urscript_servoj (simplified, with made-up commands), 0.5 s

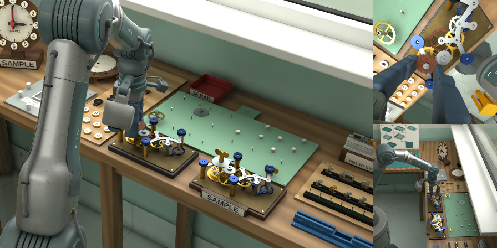R joints -6 25 103 0 52 -95, 558 52 37, 0 0 -100, -98 -18 0, 38. Torso joints 25. Base. Camera -617 -439 934, 79 24 -56, 32 -95 5
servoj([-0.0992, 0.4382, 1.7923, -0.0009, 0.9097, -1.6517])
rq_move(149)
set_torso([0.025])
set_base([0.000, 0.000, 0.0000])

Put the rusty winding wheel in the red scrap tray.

servoj([-0.1012, 0.4072, 1.7531, -0.0188, 0.9519, -1.5692])
rq_move(173)
set_base([0.000, 0.000, 0.0001])
